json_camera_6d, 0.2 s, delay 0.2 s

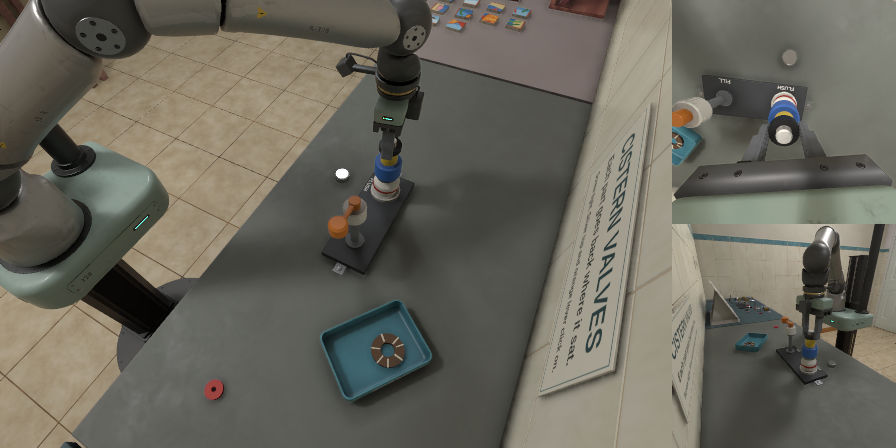R 103 -152 682, 5 55 83, 30 -80 51, 42. Camera 646, -4 -55 -83
{"arm": {"position": [0.103, -0.152, 0.682], "rotation": [-0.953, -0.228, 0.201, 0.300, -0.805, 0.512], "gripper": 0.042}}

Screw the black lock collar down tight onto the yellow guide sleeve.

{"arm": {"position": [0.103, -0.152, 0.683], "rotation": [-0.399, -0.754, 0.521, 0.916, -0.357, 0.184], "gripper": 0.032}}
